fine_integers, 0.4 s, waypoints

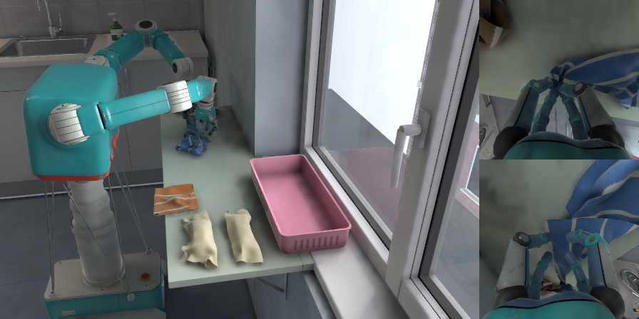R 463 128 41, -6 23 -97, -89 43 16, 35, tips 0 -24 123, 24 0 123, 0 24 123, -25 0 123. L 394 270 58, -1 0 -100, 88 -47 -1, 0, tips 0 3 121, 9 0 122, 0 -5 123, -6 0 124. Base. Camera 376 -1494 768, 12 88 -47, 99 -14 -1
46317,12841,4113,-16006,26025,3545,3510,0,-2435,12261,2400,0,12292,0,2415,12292,-2452,0,12345,39414,26988,5821,-26941,-16114,178,0,0,334,12136,919,0,12203,0,-508,12338,-561,0,12393,0,0,0

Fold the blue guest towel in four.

46288,12804,2133,-16009,26027,3517,3509,0,-2427,12274,2388,0,12297,0,2455,12296,-2528,0,12345,39434,26300,5830,-26943,-16111,181,0,0,-1540,10708,-1884,0,10001,0,2477,9692,2659,0,9658,-18,0,0
